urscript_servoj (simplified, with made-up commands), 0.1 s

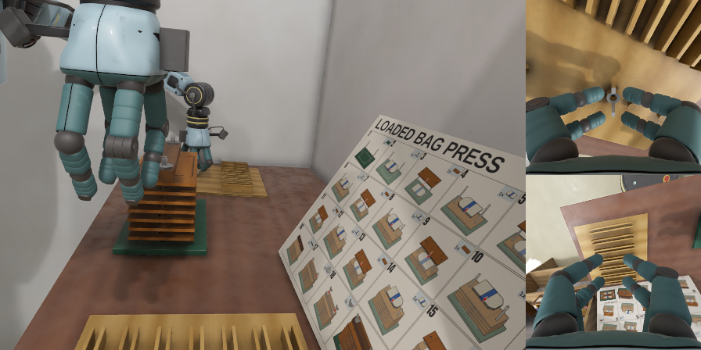R joints 92 73 -84 113 93 -97 -45, 429 -316 230, 0 0 -100, 9 100 0, 25, tips 19 -21 130, 19 21 131, -19 21 131, -19 -21 131. L joints 61 75 -85 92 -99 67 -48, 433 433 19, 0 0 -100, 41 -91 0, 19, tips 19 18 108, 19 -18 108, -19 -18 108, -19 18 108. Torso joints 740. Base. Camera 517 -639 333, 10 96 -27, 99 -7 10
right: servoj([1.5991, 1.2691, -1.4669, 1.9701, 1.6255, -1.6886, -0.7793])
right: rq_move(197)
right: set_thumb([0.019, -0.021, 0.130])
right: set_index([0.019, 0.021, 0.131])
right: set_middle([-0.019, 0.021, 0.131])
right: set_ring([-0.019, -0.021, 0.131])
left: servoj([1.0599, 1.3057, -1.4793, 1.5999, -1.7223, 1.1751, -0.8314])
left: rq_move(211)
left: set_thumb([0.019, 0.018, 0.108])
left: set_index([0.019, -0.018, 0.108])
left: set_middle([-0.019, -0.018, 0.108])
left: set_ring([-0.019, 0.018, 0.108])
set_torso([0.740])
set_base([0.000, 0.000, 0.0000])

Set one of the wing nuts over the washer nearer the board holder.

right: servoj([1.5994, 1.2698, -1.4667, 1.9710, 1.6256, -1.6887, -0.7790])
right: rq_move(196)
right: set_index([0.019, 0.020, 0.131])
left: servoj([1.0497, 1.2959, -1.4905, 1.5840, -1.7268, 1.1517, -0.8342])
left: rq_move(208)
left: set_thumb([0.019, 0.019, 0.109])
left: set_index([0.019, -0.019, 0.109])
left: set_middle([-0.019, -0.018, 0.109])
left: set_ring([-0.019, 0.019, 0.109])
set_base([0.000, 0.000, 0.0002])
